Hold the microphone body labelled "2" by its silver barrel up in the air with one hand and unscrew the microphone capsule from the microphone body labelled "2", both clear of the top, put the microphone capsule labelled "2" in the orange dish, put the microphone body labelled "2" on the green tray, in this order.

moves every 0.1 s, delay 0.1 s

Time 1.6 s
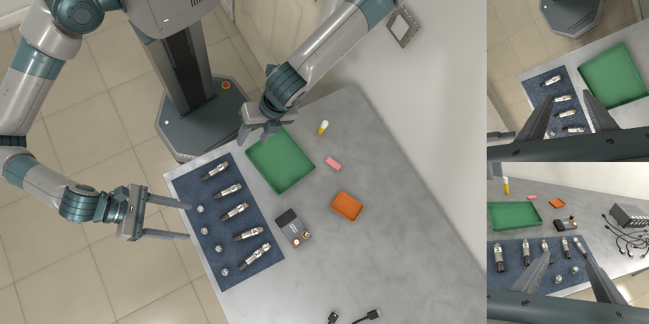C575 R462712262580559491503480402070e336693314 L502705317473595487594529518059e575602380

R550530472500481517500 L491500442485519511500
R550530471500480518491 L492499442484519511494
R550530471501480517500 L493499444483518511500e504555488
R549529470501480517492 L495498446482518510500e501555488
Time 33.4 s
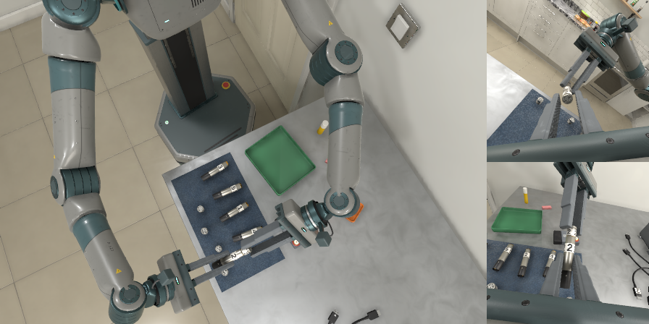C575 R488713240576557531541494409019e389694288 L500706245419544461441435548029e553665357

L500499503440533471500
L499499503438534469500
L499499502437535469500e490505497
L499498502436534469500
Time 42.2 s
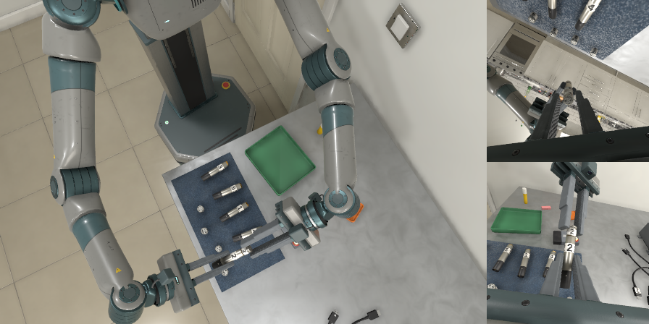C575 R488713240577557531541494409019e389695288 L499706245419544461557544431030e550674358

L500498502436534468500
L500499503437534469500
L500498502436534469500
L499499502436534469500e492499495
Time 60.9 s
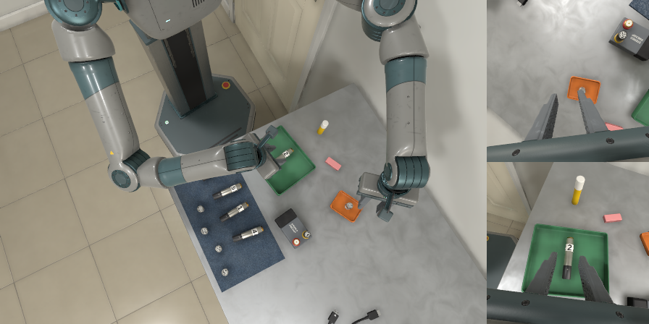C575 R524736318544586525556495417046e417712301 L588723274507598484405512528039e573635368

R479461507495506489500
R485473506497504492500
hold
hold
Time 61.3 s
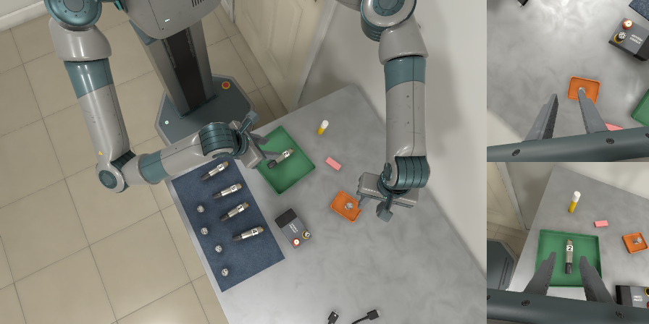C575 R518725319555582518550485415046e409713301 L587723274507598484405512528039e573635368

hold
hold
hold
hold
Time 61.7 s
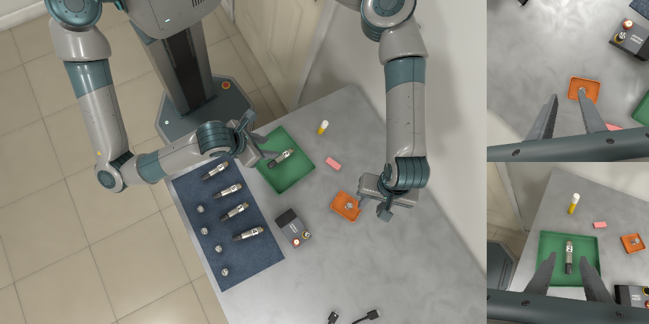C575 R518724320555581518550484415046e408713300 L588723274507598484405512528039e572636368

hold
hold
hold
hold
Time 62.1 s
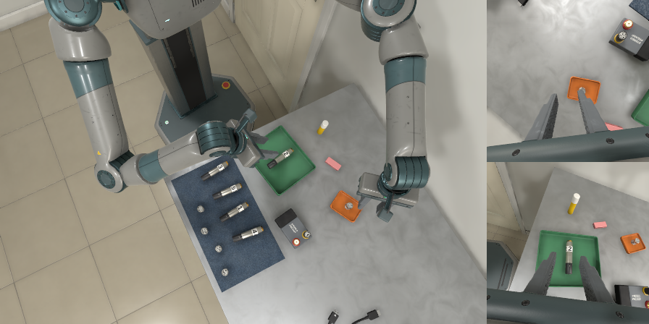C575 R518724320555581518550484415046e408713301 L587723274507598484405512528039e573635368

L499499502
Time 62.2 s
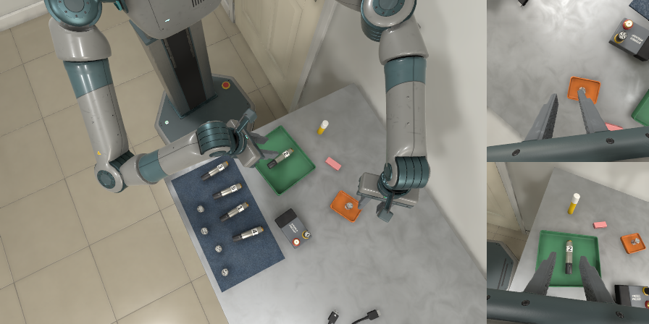C575 R518724320555581518550485415046e408713301 L588723274507598484405512528039e573635368

done
